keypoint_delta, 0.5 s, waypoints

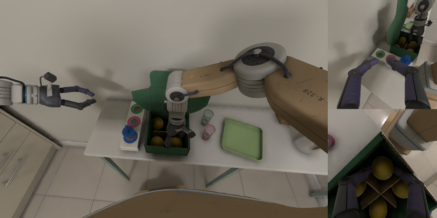R 55 608 257, 3 98 -18, -75 -9 -65, 48, tips 0 -32 146, 0 32 146. L -275 414 352, 74 54 39, 46 1 -89, 18, tips 0 18 146, 0 -17 147. Base. Head -8 54. Camera 1520, 0 81 59, 100 0 0

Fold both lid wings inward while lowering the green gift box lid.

R518440507473506504462490498t500496500i500503500 L499500500502500496498500504t500501500i500499500
